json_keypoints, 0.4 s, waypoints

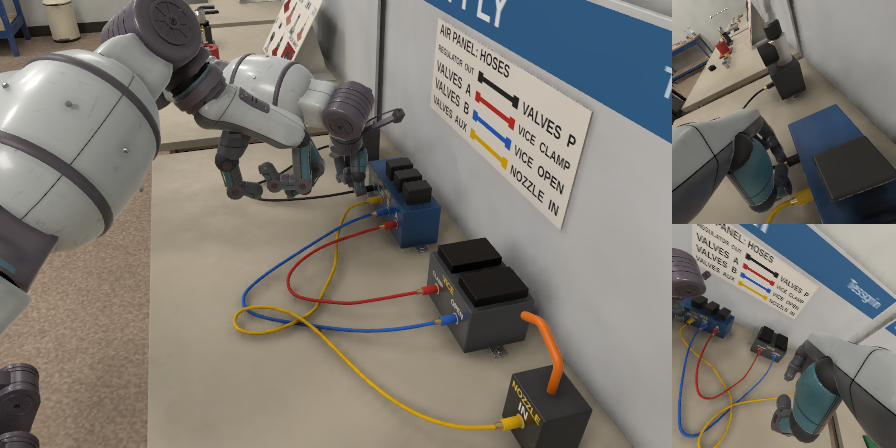R 681 -378 285, 0 0 -100, 95 -31 0, 14, tips 24 34 133, 26 82 135, 8 54 93. L 964 -29 33, 12 -18 -98, -5 -98 17, 0, tips 24 -47 133, 27 -68 136, 9 -54 87. Base. Camera 515 -1000 678, 31 77 -56, 92 -38 -1
{"right": {"points": [680.6, -378.0, 404.9, 664.5, -372.9, 284.9, 696.5, -383.5, 284.9], "thumb": [24.5, 34.1, 132.9], "index": [26.0, 82.3, 135.3], "middle": [8.0, 54.1, 93.1]}, "left": {"points": [949.5, -7.3, 150.1, 963.0, -38.7, 34.6, 964.0, -19.0, 31.1], "thumb": [23.5, -47.0, 133.1], "index": [27.5, -68.4, 135.7], "middle": [8.8, -54.1, 86.8]}, "base": [0.0, 0.0, 0.000]}

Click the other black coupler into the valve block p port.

{"right": {"points": [680.5, -378.0, 405.0, 664.2, -372.9, 285.0, 696.6, -383.7, 285.0], "thumb": [24.5, 33.9, 132.9], "index": [26.0, 82.2, 135.4], "middle": [8.0, 54.1, 93.3]}, "left": {"points": [948.3, -7.7, 150.9, 961.3, -45.0, 36.5, 963.0, -13.3, 30.8], "thumb": [23.9, -34.4, 133.3], "index": [25.5, -82.1, 134.8], "middle": [8.8, -54.1, 91.8]}, "base": [-0.2, 0.0, 0.000]}
